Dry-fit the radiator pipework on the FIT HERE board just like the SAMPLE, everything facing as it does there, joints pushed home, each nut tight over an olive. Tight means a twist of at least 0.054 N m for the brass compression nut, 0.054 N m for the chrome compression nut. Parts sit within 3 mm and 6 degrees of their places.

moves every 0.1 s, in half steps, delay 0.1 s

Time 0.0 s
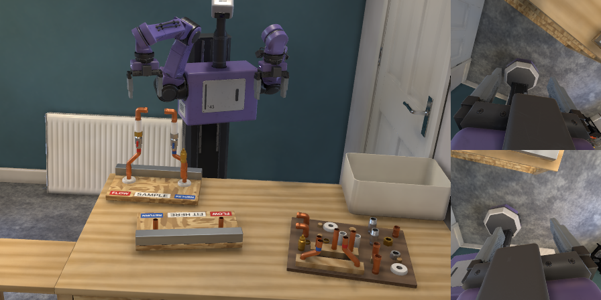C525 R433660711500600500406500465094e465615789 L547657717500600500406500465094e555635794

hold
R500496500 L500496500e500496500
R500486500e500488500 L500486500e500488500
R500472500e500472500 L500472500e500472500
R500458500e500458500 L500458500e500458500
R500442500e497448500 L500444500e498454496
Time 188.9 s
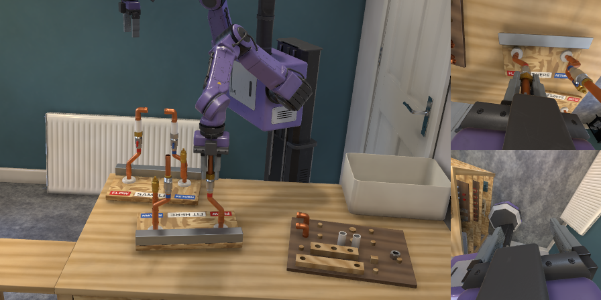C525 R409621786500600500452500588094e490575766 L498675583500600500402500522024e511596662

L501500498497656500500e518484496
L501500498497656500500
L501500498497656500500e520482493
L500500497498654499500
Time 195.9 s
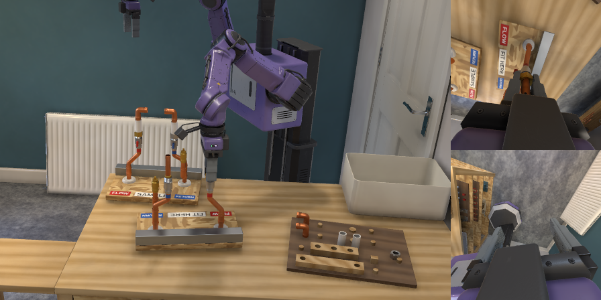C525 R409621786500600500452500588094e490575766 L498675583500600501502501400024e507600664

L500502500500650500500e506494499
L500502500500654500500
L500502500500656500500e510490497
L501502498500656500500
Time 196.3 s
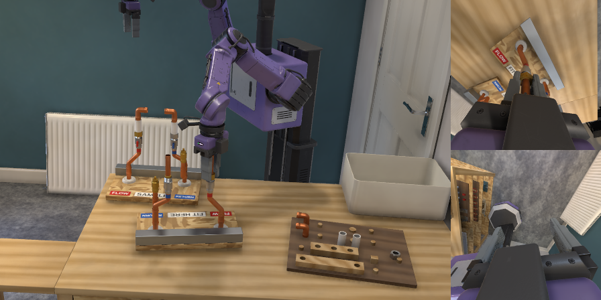C525 R409621786500600500452500588094e490575766 L498675583500600500434500425024e508599664

L501502498500656500500e511488496
L501502498500656500500
L501502498501656498500e512488494
L501502498498656499500
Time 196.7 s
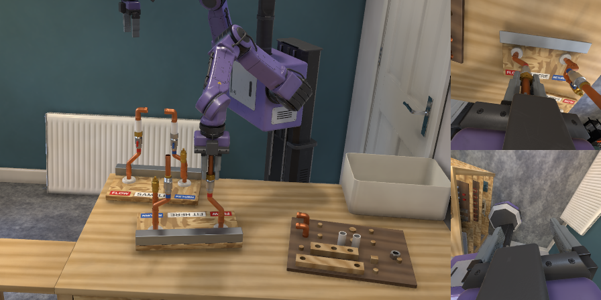C525 R409621786500600500452500588094e490575766 L498675583500600500401500515024e511596663

L501504498498648499500
L501502498498606499500e511490496
L500502497500558500500
hold
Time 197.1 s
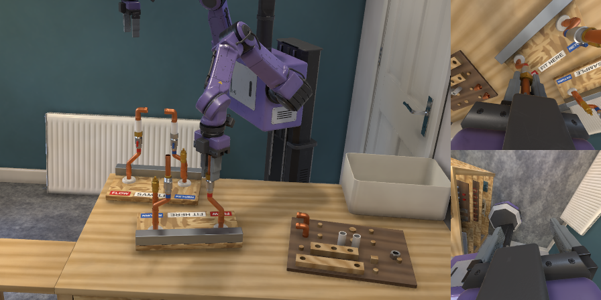C525 R409621786500600500452500588094e490575766 L498675583500600500430500571024e513594662

hold
L500502497498502499500
hold
L500502497498500499500
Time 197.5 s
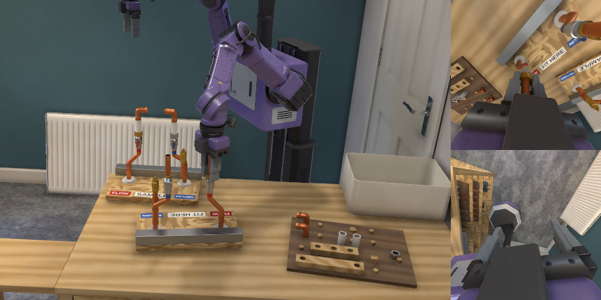C525 R409621786500600500452500588094e490575766 L498675583500600500434500575024e513594662

L501502498498514499500
L501502498498542499500
L501502498498554499500
L500502497500542500500
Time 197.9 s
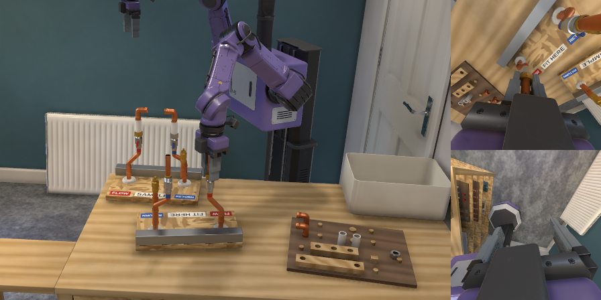C525 R409621786500600500452500588094e490575766 L498675583500600500447500585024e514593662

hold
L500502497500506500500
hold
hold
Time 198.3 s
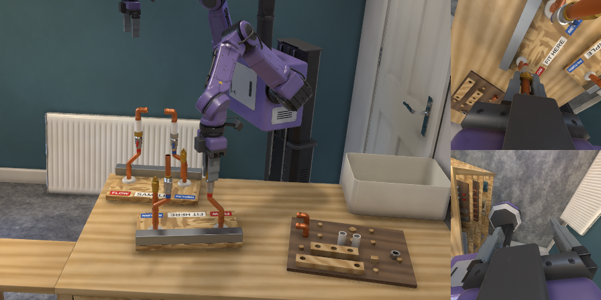C525 R409621786500600500452500588094e490575766 L498675583500600500455500589024e515593661

L500502497498512499500
L500502497498522499500e498502503
L500502497500522500500
hold
hold
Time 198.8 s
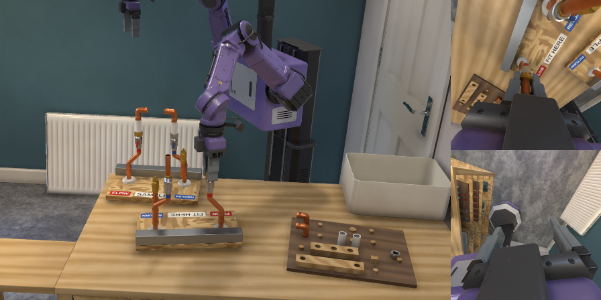C525 R409621786500600500452500588094e490576766 L498675583500600500464500593024e515593661

L501502498497500500500
hold
hold
hold
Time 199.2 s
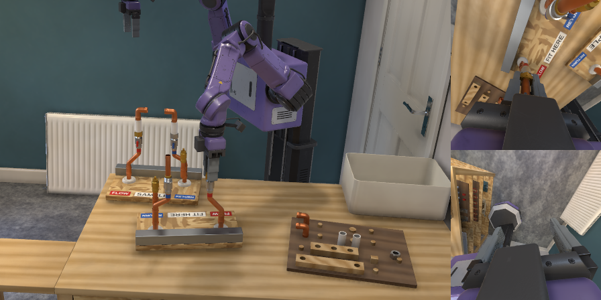C525 R409621786500600500452500588094e490576766 L498675583500600500465500594024e515593661

L500502497500500500514
hold
L498502499
hold
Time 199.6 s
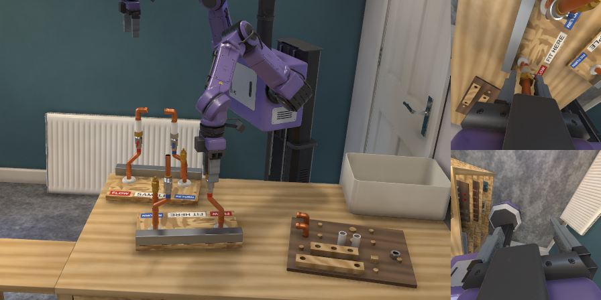C525 R409621785500600500452500588094e490576766 L498675583500600500466500594038e515593661

L499492502
L500482500
L500456500
L500426500
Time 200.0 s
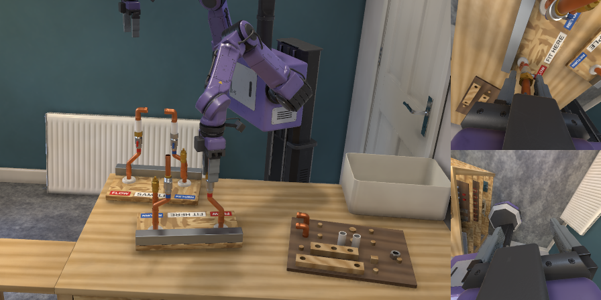C525 R409621786500600500452500588094e490576766 L498674583500600500465500594038e516592661

L502392501500498500500e524472515
L502366501e529468514
L518354499500492500500e537466510
L548356493500482500500e548462503
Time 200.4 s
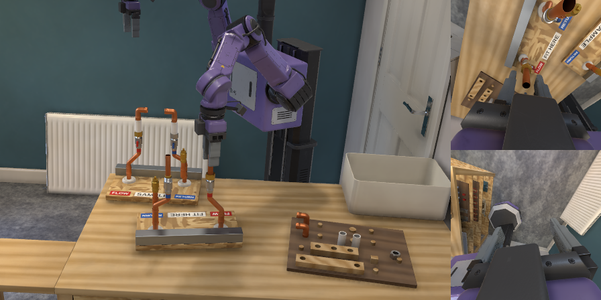C525 R409621786500600500452500588094e490575766 L498656583500600499465501594038e520587664

L589384484500468500500e551464498
L628428478500458500500e548468496
L653478474501452498500e542476491
L663516474503448500500e535484483
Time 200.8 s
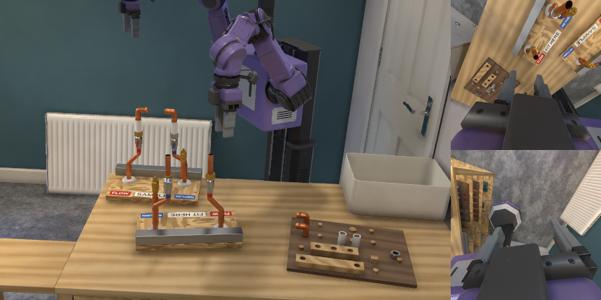C525 R409621786500600500452500588094e490575766 L509639581500600499452501588038e526582664

L663542474501446498500e528492476
L663558474500442500500e522500467
L659570476500440500500
L657576477500438500500
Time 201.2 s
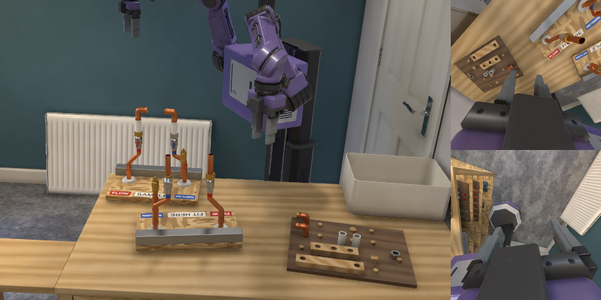C525 R409621786500600500452500588094e490575766 L539645577499600500425500566038e533580659

L654582477501438498500
L652588476500436497500e526524427
L649592476500436497500e531532421
L648594475500436497500e536538417
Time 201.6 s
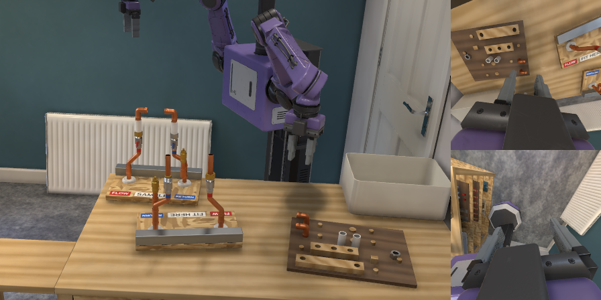C525 R409621786500600500452500588094e490575766 L561656573499600500409499541038e537582651

L647596477498438499500e547542413
L645598475498438499500e557548413
L644602477498440499500e566556414
L641604477498442499500e573564418
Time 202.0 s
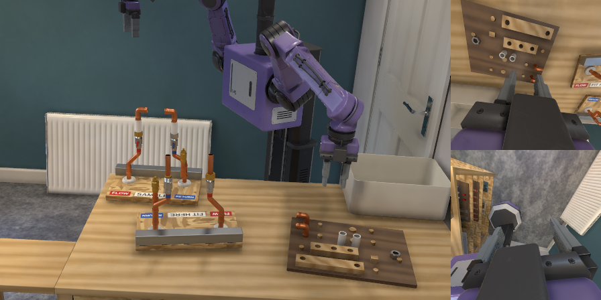C525 R409621786500600500452500588094e490575766 L585671570499600501400499506038e544589637

L640606479500446497500
L638608478500450497500
L634612477500456497500
L630614479498462499500
